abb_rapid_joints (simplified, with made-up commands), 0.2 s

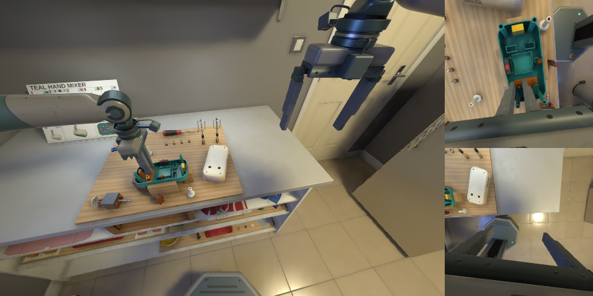R joints 126 47 -92 118 -57 100 -107, 451 -224 1194, 0 0 -100, 0 -100 0, 128. L joints 107 56 -108 123 96 -82 -15, 502 285 956, 0 0 -100, -99 -17 0, 19. Torso joints 677. Base. Camera 138 1 1407, 73 0 -69, 0 -100 0
T_ROB_R: MoveAbsJ [126.0,47.1,-91.7,117.6,-56.5,100.1,-106.8], v10, fine, tool0;
T_ROB_R: g_MoveTo 128.0;
T_ROB_L: MoveAbsJ [106.9,55.5,-107.7,122.9,95.9,-81.7,-15.0], v10, fine, tool0;
T_ROB_L: g_MoveTo 19.4;
Set_torso [677.1];
Set_base [0.0,0.0,0.0];

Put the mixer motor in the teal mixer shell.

T_ROB_L: MoveAbsJ [110.2,55.5,-105.4,122.3,100.2,-85.0,-15.6], v150, fine, tool0;
